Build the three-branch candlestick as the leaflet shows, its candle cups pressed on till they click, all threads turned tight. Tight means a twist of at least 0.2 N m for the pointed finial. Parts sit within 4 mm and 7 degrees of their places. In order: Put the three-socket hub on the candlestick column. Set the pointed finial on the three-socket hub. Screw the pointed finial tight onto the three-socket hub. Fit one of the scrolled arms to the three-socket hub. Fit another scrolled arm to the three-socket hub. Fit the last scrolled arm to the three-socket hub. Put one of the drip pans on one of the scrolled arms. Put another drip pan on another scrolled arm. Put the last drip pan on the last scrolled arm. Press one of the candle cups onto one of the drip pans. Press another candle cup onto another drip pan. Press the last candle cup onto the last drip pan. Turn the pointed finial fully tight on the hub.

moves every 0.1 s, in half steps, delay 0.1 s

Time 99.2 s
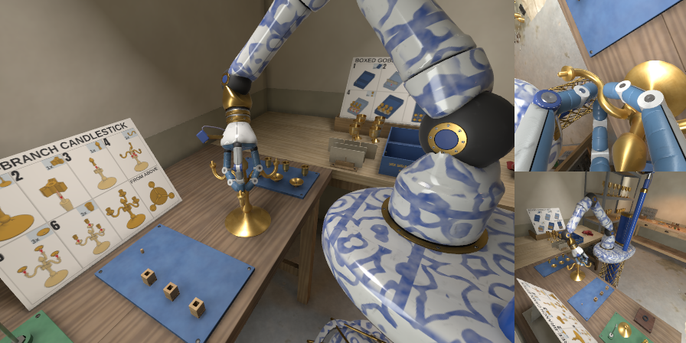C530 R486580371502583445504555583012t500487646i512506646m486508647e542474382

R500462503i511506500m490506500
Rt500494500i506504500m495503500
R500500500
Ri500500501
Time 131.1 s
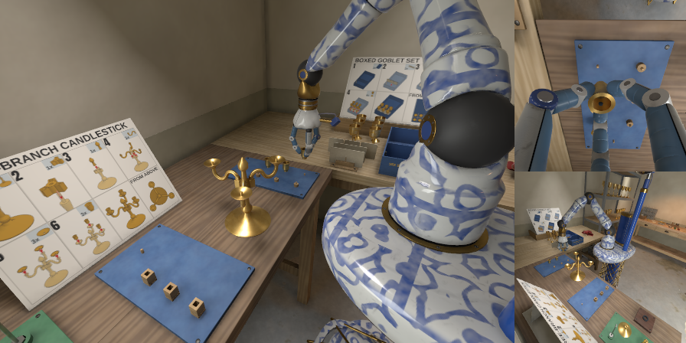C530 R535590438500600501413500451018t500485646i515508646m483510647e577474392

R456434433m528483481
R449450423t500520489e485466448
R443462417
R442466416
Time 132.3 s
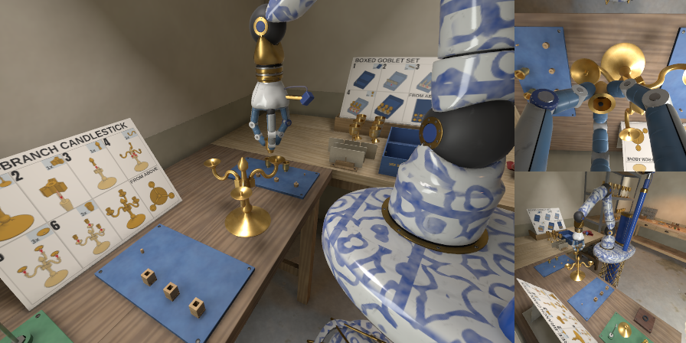C530 R504562390501600501413501451018t500485646i515509646m483510647e566456359

R442500411i474488483
R444512412499500502500
R450524421
R458528434e466514525
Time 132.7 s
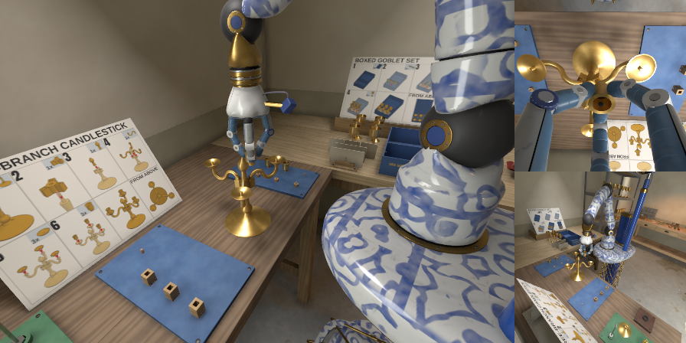C530 R492561371501600501413501451018t500485646i515509646m483510647e560456357

R470524452e472514522
R480516469
R491508484t499517491i476490486m525485484
R499502494499500502500t499514493i481493490m521488488
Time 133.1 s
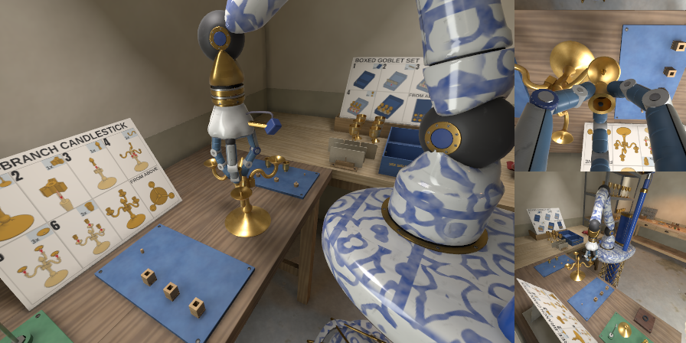C530 R485566360501600501413501451018t500485646i515509646m483510647e553459361

R500498500t499514493m521487487
Rt499514493m522487487
R500500500t499514493
R509504497500500503500
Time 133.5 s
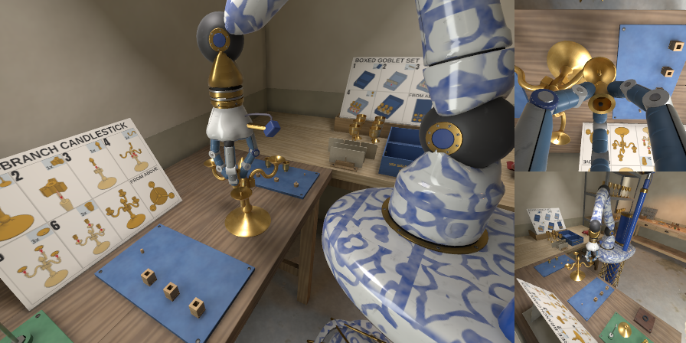C530 R485567359500600500413500451019t500485646i515509646m483510647e553459361

R516508494501500506500
R516510494502500504500
R509512497502500504500
R504512498
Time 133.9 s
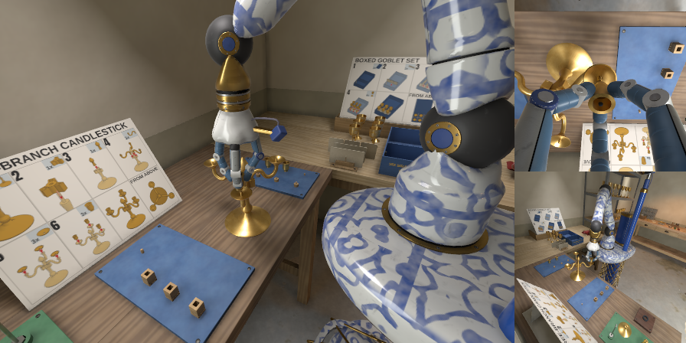C530 R487568358498600501413498451019t500485646i515509646m483510647e555458359

R503512500
R500510500
R500510500
R500506500
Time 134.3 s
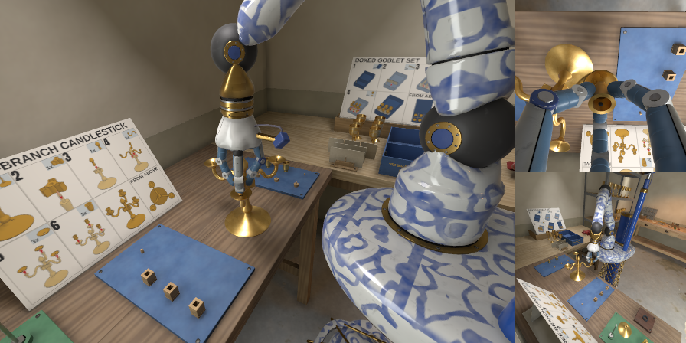C530 R488571358496600501413498451019t500485646i515509646m483510647e555458359

hold
hold
R500500500t499513494i481492490m523488487
R500504500t499513494
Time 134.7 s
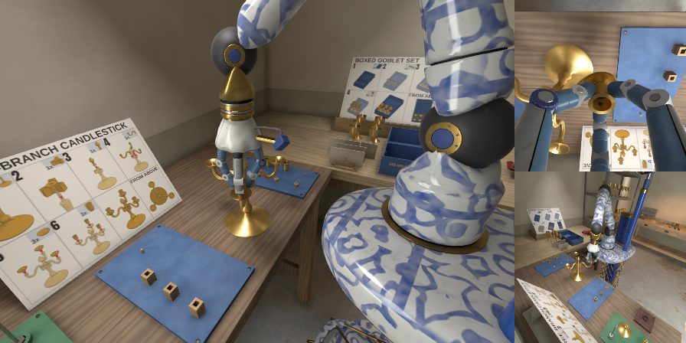C530 R488572358496600501413498451019t500485646i515509646m483510647e554458360

R500508497503500500500t499513493
R500512497t499515493i480491489m524487486
R500514497503500500500t499517491i477489486m526486483
R501514498503500500500t499518490i475488484m528484481
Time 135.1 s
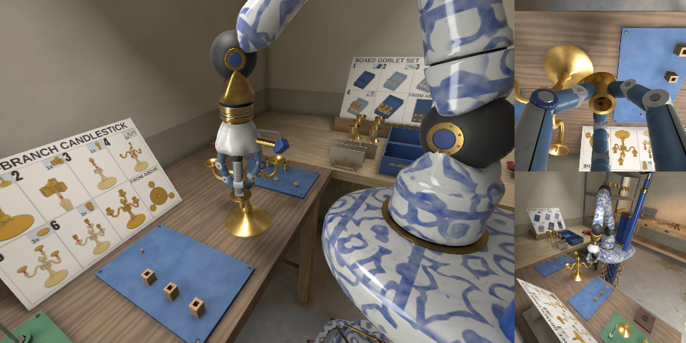C530 R488573358496600503413498451019t500485646i515509646m483510647e553459360

R501516498503500500500t499519490i474487483m529483480
R501516498503500500500t499519490m528484481
R501516498503498500500t499518490
R501518498503500500500t499518490
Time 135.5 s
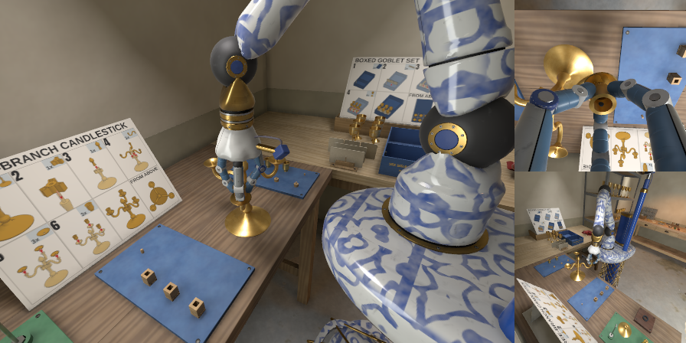C530 R488575357496600505413499451018t500486646i515509646m483510646e552459360

R501520498503500500500t499518490i474488483
R499500502498500499500t500520489i476485483m528484482
R499496502
hold
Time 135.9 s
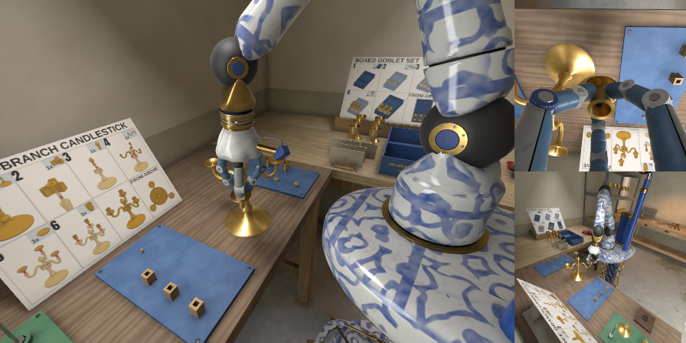C530 R488575358496600506413500451017t500486645i513507644m481508647e551459359

Ri477488485
hold
hold
R501504498497500500500
